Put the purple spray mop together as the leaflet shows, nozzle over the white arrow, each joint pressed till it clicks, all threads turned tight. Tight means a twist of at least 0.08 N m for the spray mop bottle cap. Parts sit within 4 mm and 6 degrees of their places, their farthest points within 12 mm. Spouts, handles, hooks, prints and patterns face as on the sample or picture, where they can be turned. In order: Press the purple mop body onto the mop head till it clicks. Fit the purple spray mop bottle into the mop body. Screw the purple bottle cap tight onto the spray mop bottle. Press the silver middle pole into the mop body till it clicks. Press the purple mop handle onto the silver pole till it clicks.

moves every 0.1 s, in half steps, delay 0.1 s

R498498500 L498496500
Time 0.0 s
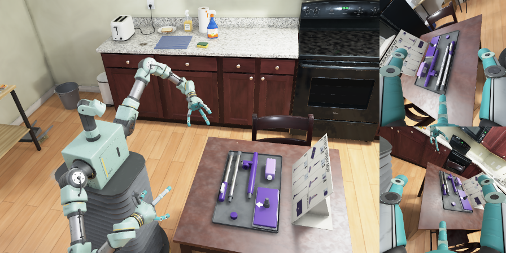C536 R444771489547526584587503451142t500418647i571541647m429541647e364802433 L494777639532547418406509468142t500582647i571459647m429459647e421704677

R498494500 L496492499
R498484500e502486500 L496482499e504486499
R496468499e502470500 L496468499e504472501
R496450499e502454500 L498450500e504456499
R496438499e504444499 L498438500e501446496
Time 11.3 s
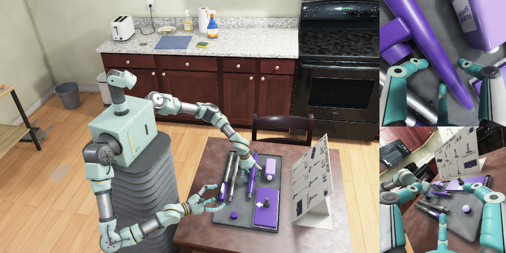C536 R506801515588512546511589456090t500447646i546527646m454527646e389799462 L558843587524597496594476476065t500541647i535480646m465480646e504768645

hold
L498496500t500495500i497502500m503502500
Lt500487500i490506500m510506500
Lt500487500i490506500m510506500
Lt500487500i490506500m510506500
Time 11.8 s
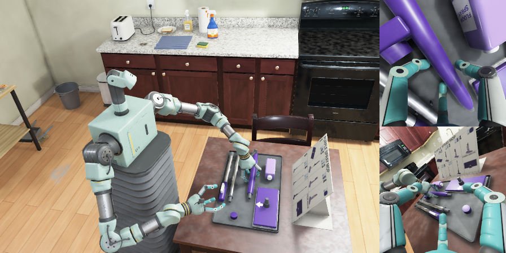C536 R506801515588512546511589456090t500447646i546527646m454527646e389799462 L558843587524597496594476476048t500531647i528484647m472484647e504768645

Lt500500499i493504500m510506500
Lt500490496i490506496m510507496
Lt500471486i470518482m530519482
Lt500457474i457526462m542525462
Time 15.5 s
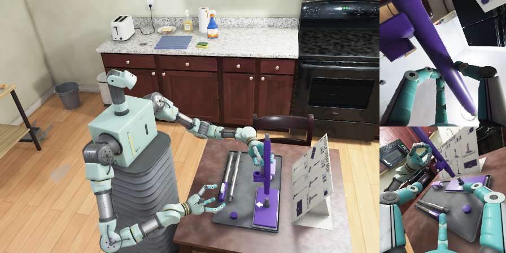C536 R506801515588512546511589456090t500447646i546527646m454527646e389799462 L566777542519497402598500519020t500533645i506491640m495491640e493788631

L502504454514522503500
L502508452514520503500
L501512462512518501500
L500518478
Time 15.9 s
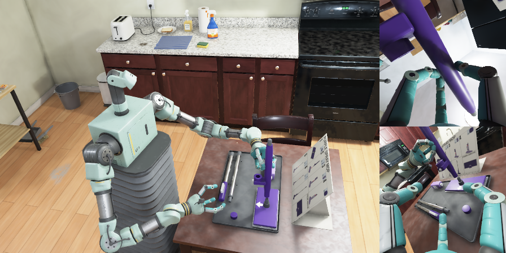C536 R506802515588512546511589456090t500447646i546527646m454527646e389799462 L567779535508504400600501508020t500533645i506491640m495491640e501782626

R496496502 L497518490
L496516498
L496510500
hold
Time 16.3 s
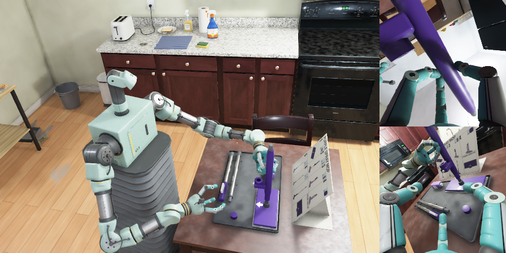C536 R506801515588512546511589456090t500447646i546527646m454527646e389799462 L567782533504506400600501504020t500533645i506491640m495491640e501782624

hold
hold
hold
L496506502
L496516502
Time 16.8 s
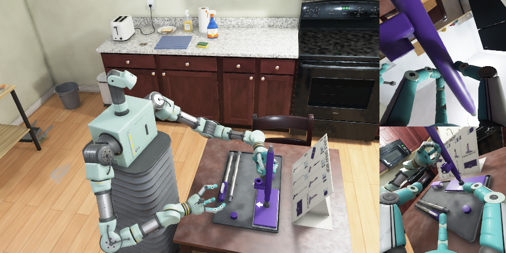C536 R506801515588512546511589456090t500447646i546527646m454527646e389799462 L567783533504506400600501504020t500533645i506491640m495491640e501782624

L496534502
L498544500500502500500
L498550500
L500548500
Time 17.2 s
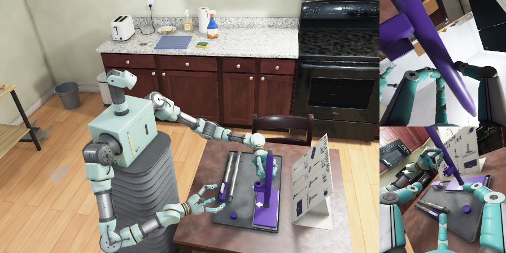C536 R506801515588512546511589456090t500447646i546527646m454527646e389799462 L567789533504505400600500504020t500534645i505491640m494491640e501783621

L498556502
L500560504t500448470i473521467m530521466
L500558504
hold
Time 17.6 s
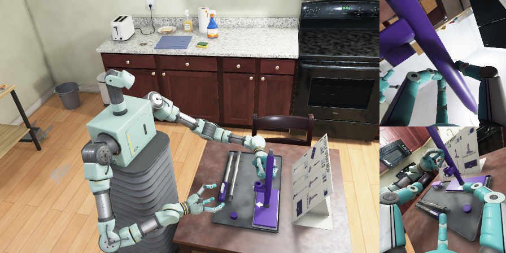C536 R505801515588512546511589456090t500447646i546527646m454527646e389799462 L567790533503502400600498503021t500533645i501491639m491491641e502782619

hold
L496550504
hold
L496548504t500460480i481518478m527519476
L496536504t500485496i493507494m511507494
L494524501t500501500i501500500m500500501
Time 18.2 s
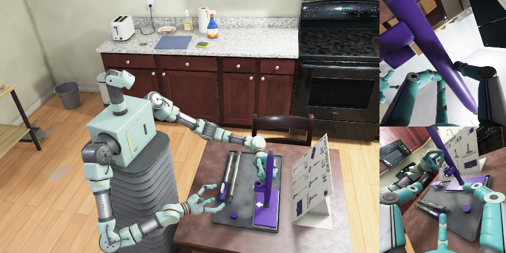C536 R506801515588512546511589456090t500447646i546527646m454527646e389799462 L568790533503502400600497503022t500532646i500489639m490490641e502782619

L492508501t500503499i502500500m499500500e491510507
L492482499t500503499i504499500m499500499
L494470501t500503499i504499500m498500499
L494472501t500513501i523490505m480491503
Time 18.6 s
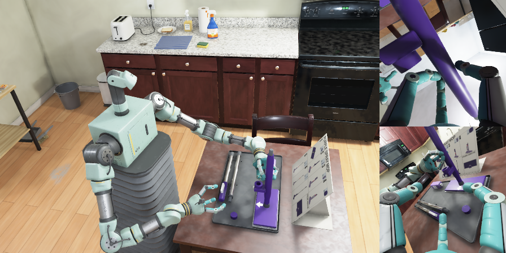C536 R507802514588513546510589456090t500447646i546527646m454527646e389799462 L567792533503506400600501503028t500536645i503488639m488488642e500784620

L495482506t500522501i536486507m465484504
L495492508t500521501i537486506m468485504
L497496514t500510500i526491503m481491502
L496496520t500501500
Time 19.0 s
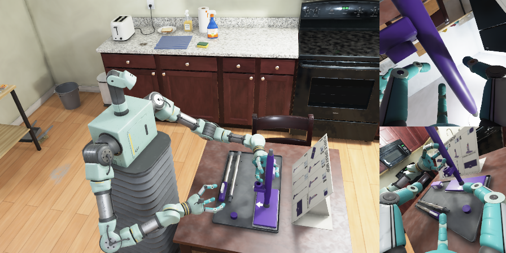C536 R506801515588512546511589456090t500447646i546527646m454527646e389799462 L567790534503506400600501503085t500558646i537475646m457474646e500783622

L497492536t500495500i506499500
L495490554502500500500t500496500m499500500
L497492574508500499500
L500494584516502497500i501500500
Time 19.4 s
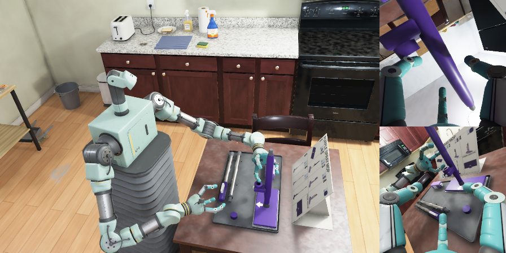C536 R506801515588512547511589456090t500447646i546527646m454527646e389799462 L567789540504507400600501504091t500554646i546473647m454473647e499783628

L506502589527502494500
L508508585537504491500
L513518579549504488500
L515522574557504489500
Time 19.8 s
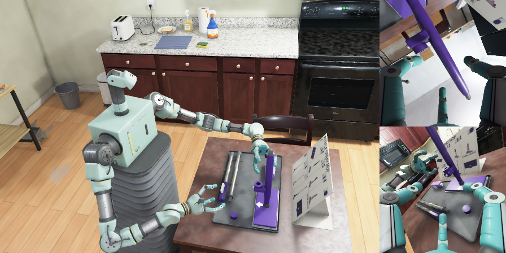C536 R506801515588512546511589456090t500447646i546527646m454527646e389799462 L568791555503523403600497502092t500554646i546473647m454473647e501776640

L520526570561504487500
L520530568563504488500
L520534568566506486500
L520538568566506486500
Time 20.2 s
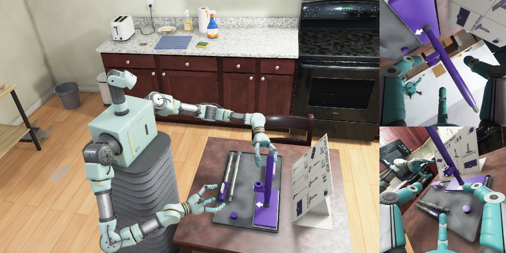C536 R506801515588512546511589456090t500447646i546527646m454527646e389799462 L572797568503555417599490497092t500554646i546473647m454473647e506764646

L520542568566506486500
L518548568566504486500
L518554566566504486500
L518558564566504486500
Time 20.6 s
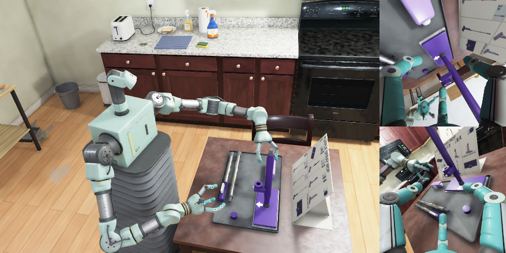C536 R506801515588512546511589456090t500447646i546527646m454527646e389799462 L576806580507582443598484489092t500554646i546473647m454473647e509756646

L518558564563504488500
L519556560561504487500
L515550554553504489500
L512542543545504490500
